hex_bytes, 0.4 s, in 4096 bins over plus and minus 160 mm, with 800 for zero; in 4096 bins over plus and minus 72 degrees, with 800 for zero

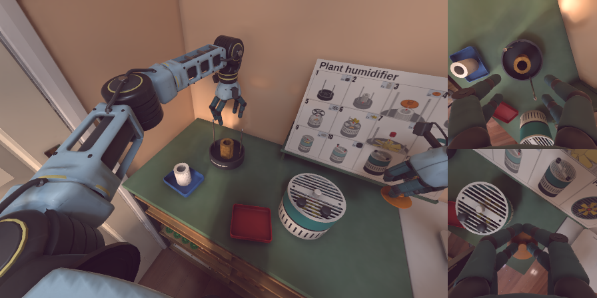R 398 345 232, -2 97 26, 100 0 9, 0, tips 19 -6 130, 19 7 131, -19 15 131, -19 -14 131. L 15 370 555, 1 100 -1, 85 0 53, 67, tips 18 42 131, 19 -41 131, -19 -41 131, -19 41 131. Base. Head 29 44. Camera 1415, 0 70 71, 100 0 0

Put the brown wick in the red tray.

800800800800800800FFF8008008008008008008008008008008008008097F6826800800800674800800800800800800800800800800800800800800800800800
